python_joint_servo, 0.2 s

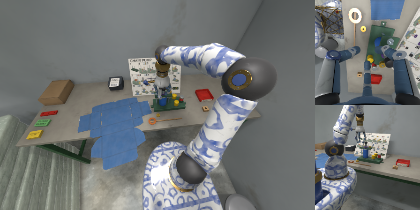R joints -126 -23 -105 103 -24 72 50, 464 36 208, 1 0 -100, 92 -40 1, 40, tips 0 -28 146, 24 14 147, -25 14 147. Torso joints 481. Base. Head -10 51. Camera 14 138 679, 61 -11 -78, -17 -99 0
arm.servo_j([-2.193, -0.407, -1.838, 1.797, -0.416, 1.251, 0.877])
arm.gripper.move(0.040)
arm.move_thumb(0.000, -0.028, 0.146)
arm.move_index(0.024, 0.014, 0.147)
arm.move_middle(-0.025, 0.014, 0.147)
torso.move(0.481)
base.move(0.000, 0.000, 0.000)
head.move(-0.171, 0.897)

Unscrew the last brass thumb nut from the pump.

arm.servo_j([-2.240, -0.440, -1.920, 1.667, -0.427, 1.331, 0.971])
arm.gripper.move(0.039)
arm.move_index(0.024, 0.013, 0.146)
head.move(-0.173, 0.894)
